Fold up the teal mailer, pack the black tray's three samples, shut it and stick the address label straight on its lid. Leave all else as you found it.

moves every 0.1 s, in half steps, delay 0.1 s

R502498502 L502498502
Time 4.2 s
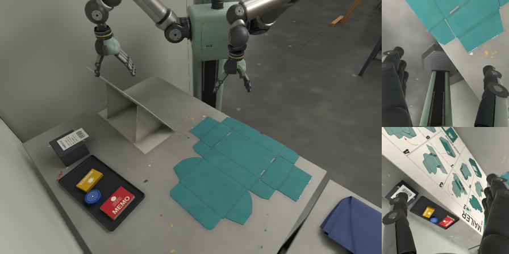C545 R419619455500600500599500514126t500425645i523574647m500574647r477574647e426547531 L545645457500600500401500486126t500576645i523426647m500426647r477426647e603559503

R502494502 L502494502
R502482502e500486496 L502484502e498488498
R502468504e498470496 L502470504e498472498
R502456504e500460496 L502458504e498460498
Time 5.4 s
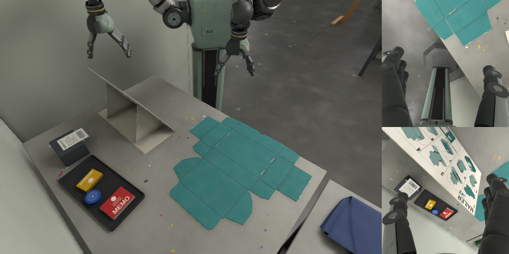C545 R419597455500600500599500514126t500425645i523574647m500574647r477574647e427527531 L545622457500600500401500486126t500576645i523426647m500426647r477426647e603538504

R502456504e500460494 L502458502e496462498
R502458502e500460494 L502458502e496462498
R502468502e496464496 L502468502e498464494
R502482502e492478496 L502484502e498478494
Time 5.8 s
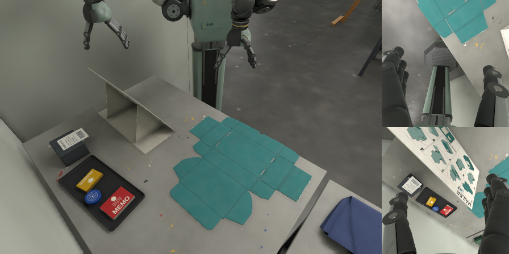C545 R419588455500600500599500514126t500425645i523574647m500574647r477574647e427518531 L544614457500600500401500486126t500576645i523426647m500426647r477426647e603529504

L502494502
hold
hold
R504496504
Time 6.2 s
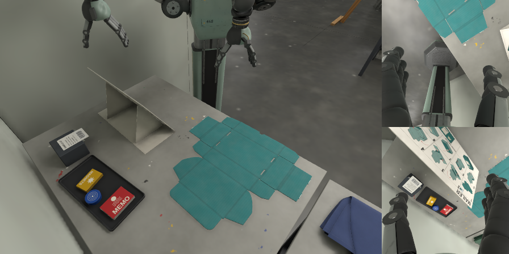C545 R419587455500600500599500514126t500425645i523574647m500574647r477574647e426515531 L544613457500600500401500486126t500576645i523426647m500426647r477426647e603526503

hold
B501502498
B503506494
B505513487
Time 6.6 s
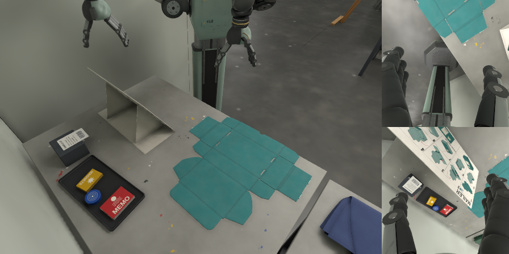C545 R419587456500600500599500514126t500425645i523574647m500574647r477574647e426515531 L544612457500600500401500486126t500576645i523426647m500426647r477426647e604526503

B508521480
B511528474
B514534468
B517541462
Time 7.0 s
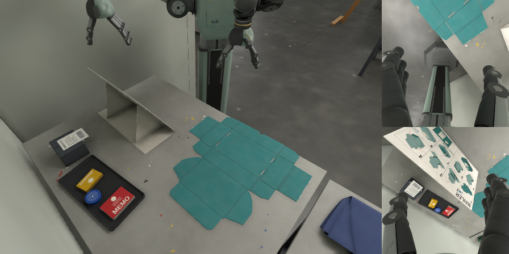C545 R422587461500600500600500507126t500425645i523574647m500574647r477574647e432515535 L547612454500600500400500493126t500576645i523426647m500426647r477426647e608526497

B520546456
B522550452
B524554447
B525557444
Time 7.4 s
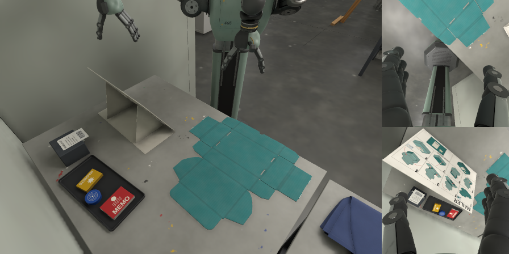C545 R428587471501600500600500493126t500425645i523574647m500574647r477574647e448515542 L551612446500600500400500507126t500576645i523426647m500426647r477426647e617526481

B527560441
B528563439
B529565438
B529565438
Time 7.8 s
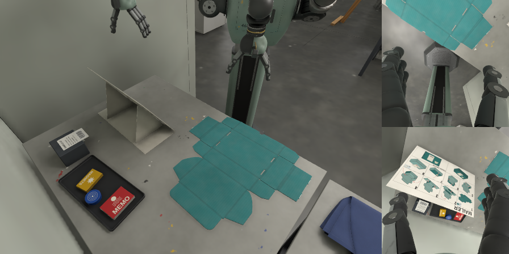C545 R438587482501600500597499475126t500425645i523574647m500574647r477574647e470515549 L554612436500600500403500525126t500576645i523426647m500426647r477426647e625526459

B529564438
B529564437
B528561440
B526558443
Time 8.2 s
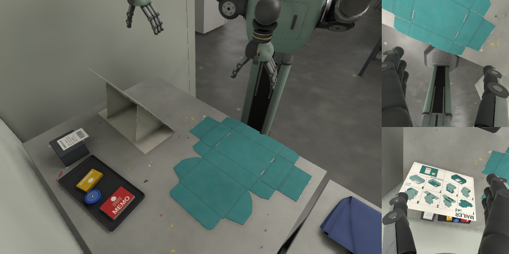C545 R451587492500600500590500457126t500425645i523574647m500574647r477574647e495515551 L556612424500600500410500543126t500576645i523426647m500426647r477426647e630526433

B524555447
B523551450
B520546455
B518542460
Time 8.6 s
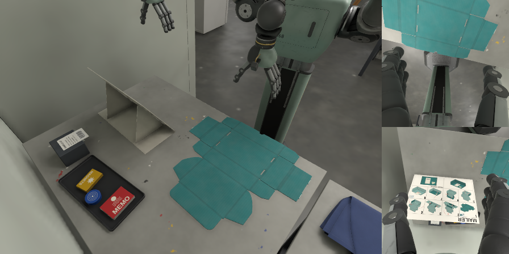C545 R463587498500600500582500443126t500425645i523574647m500574647r477574647e516515550 L556612414500600500418500557126t500576645i523426647m500426647r477426647e630526411

B515537465
B512530471
B509523478
B507516485
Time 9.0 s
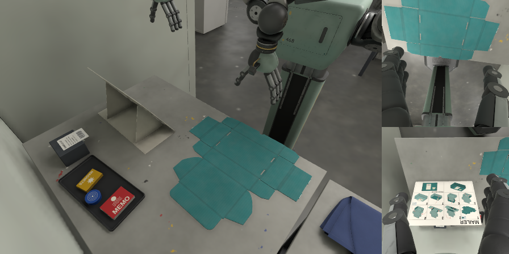C545 R471587500500600500576500435126t500425645i523574647m500574647r477574647e530515547 L555613408500600500424500565126t500576645i523426647m500426647r477426647e628526396

B504509491
hold
hold
hold
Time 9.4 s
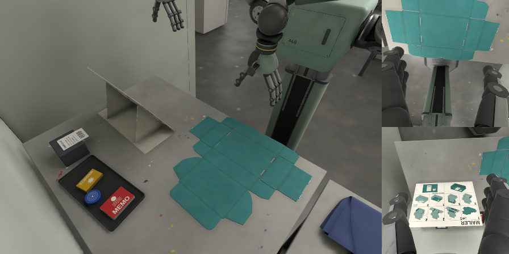C545 R472587501500600500575500434126t500425645i523574647m500574647r477574647e534515546 L554613407500600500425500566126t500576645i523426647m500426647r477426647e627526392

hold
hold
hold
hold
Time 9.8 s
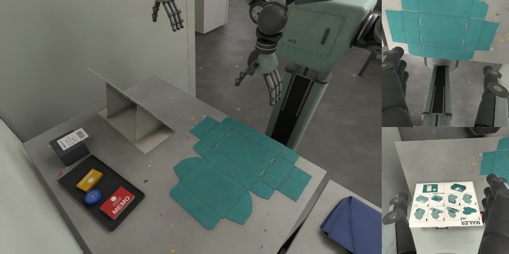C545 R472587501500600500575500434126t500425645i523574647m500574647r477574647e534515545 L554612407500600500425500566126t500576645i523426647m500426647r477426647e628526392

hold
hold
Lt500497502i500502501m500502501r500502501
Lt500472509i500508504m500508504r500508504
